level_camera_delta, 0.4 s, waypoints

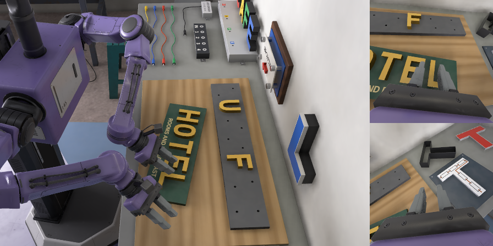R -38 909 487, 67 66 -33, -45 0 -90, 29. L -38 980 718, 72 68 -14, -19 0 -98, 34. Camera 1063, 1 73 68, 100 -1 0

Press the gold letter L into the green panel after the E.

R500500500500500500501 L475442551500500500500
